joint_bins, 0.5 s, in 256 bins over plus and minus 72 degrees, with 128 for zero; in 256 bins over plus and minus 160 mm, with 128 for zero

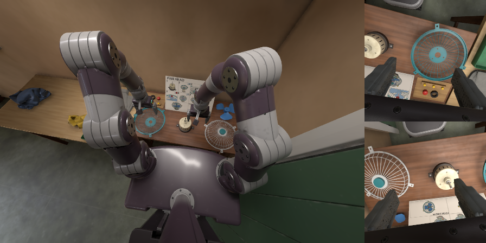R joints -28 20 20 116 0 24 28, 342 -43 324, 0 0 -100, 0 100 0, 94. L joints 14 16 21 118 0 25 -14, 357 261 337, 1 0 -100, 0 100 0, 94. Torso joints 868. Base. Camera -6 2 963, 45 6 -89, 13 -99 0

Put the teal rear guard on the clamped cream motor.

128 126 129 130 128 126 128 255 127 126 128 130 128 127 129 255 128 206 178 123
